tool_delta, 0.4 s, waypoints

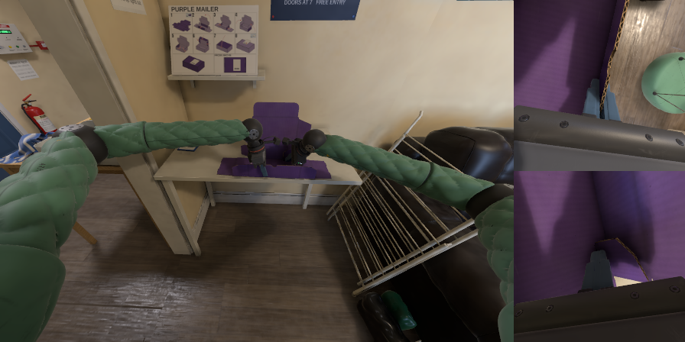R 154 475 697, -31 78 55, 5 -57 82, 0. L 36 475 589, 28 96 -1, -6 0 -100, 3. Base. Camera 501, 0 62 79, 100 0 0

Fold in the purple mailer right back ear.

R460482474526525513501 L499501509500500500497 B500500501
